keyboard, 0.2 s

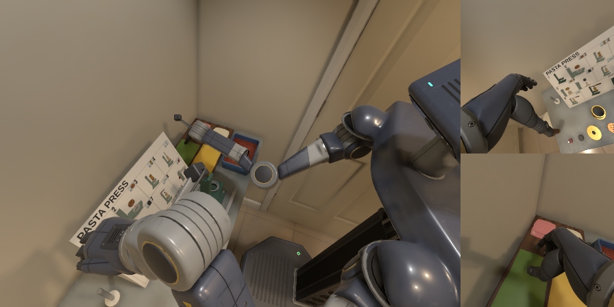R -112 755 751, -42 90 13, 32 1 95, 27, tips 14 17 125, 15 75 127, 6 43 74, -10 40 66, -22 39 60. L -123 417 120, 0 100 0, 97 0 -26, 96, tips 15 12 123, 21 -106 124, 4 -106 125, -13 -107 122, -28 -104 102. Base. Camera 1603, 9 74 66, 99 -12 0

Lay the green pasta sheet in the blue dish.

R> d1 f21 w3 z4 thumb 1 1 -1 index 0 0 -1
